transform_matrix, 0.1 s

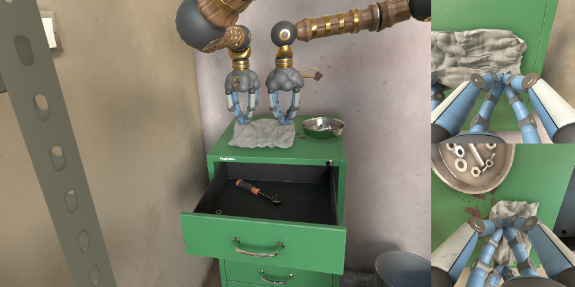R 703 -3 934, 0 0 -100, -10 99 0, 4, tips 0 -11 180, 14 1 180, 0 12 180, -13 1 180. L 796 110 935, 0 0 -100, -10 100 0, 3, tips 0 11 179, 10 1 179, -1 -12 180, -14 0 179. Camera -195 620 1297, 86 -34 -38, -40 -91 -10
right matrix: -0.995 -0.103 -0.002 0.703 -0.103 0.995 -0.003 -0.003 0.002 -0.003 -1.000 0.934; gripper: 0.004; thumb: 0.000 -0.011 0.180; index: 0.014 0.001 0.180; middle: 0.000 0.012 0.180; ring: -0.013 0.001 0.180
left matrix: -0.995 -0.098 0.000 0.796 -0.098 0.995 0.001 0.110 -0.001 0.001 -1.000 0.935; gripper: 0.003; thumb: 0.000 0.011 0.179; index: 0.010 0.001 0.179; middle: -0.001 -0.012 0.180; ring: -0.014 0.000 0.179

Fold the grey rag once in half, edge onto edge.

right matrix: -0.995 -0.098 -0.002 0.700 -0.098 0.995 -0.003 -0.001 0.003 -0.003 -1.000 0.932; gripper: 0.000; thumb: 0.000 0.008 0.168; index: -0.013 0.000 0.163; middle: 0.000 -0.013 0.163; ring: 0.013 0.000 0.163
left matrix: -0.996 -0.094 0.000 0.794 -0.094 0.996 0.001 0.112 0.000 0.001 -1.000 0.933; gripper: 0.000; thumb: 0.000 -0.007 0.168; index: -0.013 0.000 0.163; middle: 0.000 0.015 0.162; ring: 0.012 0.000 0.163
